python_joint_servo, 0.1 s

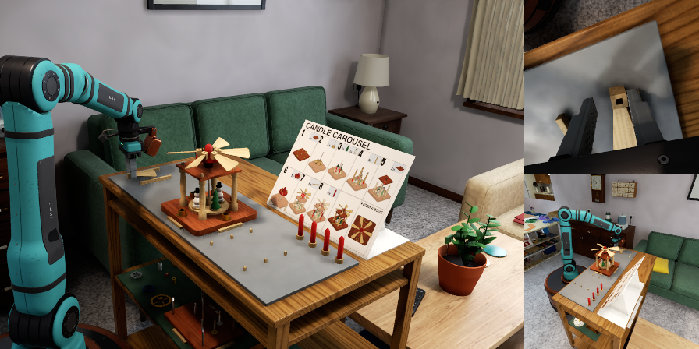R joints -41 1 113 0 66 50, 494 375 35, 0 0 -100, 16 99 0, 34. Base. Camera -205 -1133 675, 61 70 -36, 77 -64 4
arm.servo_j([-0.714, 0.012, 1.980, 0.000, 1.151, 0.873])
arm.gripper.move(0.034)
base.move(0.000, 0.000, 0.000)

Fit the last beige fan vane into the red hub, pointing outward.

arm.servo_j([-0.703, 0.002, 1.991, -0.001, 1.151, 0.757])
